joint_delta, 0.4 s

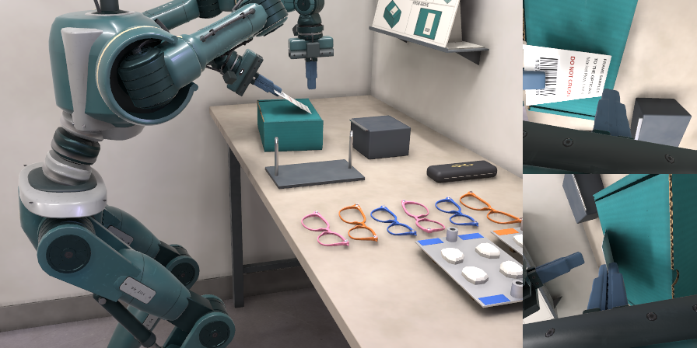R joints 110 -17 -109 93 -117 101 37, 454 92 137, 80 -29 -53, -50 17 -85, 0. L joints 108 16 -103 71 108 -86 -55, 542 59 152, 4 -2 -100, 95 -32 5, 0. Torso joints 253. Base. Camera -179 -1276 484, 37 86 -36, 92 -40 -1

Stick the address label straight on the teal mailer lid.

R467476471500486500538500 L477527478562476550529500 B500500500
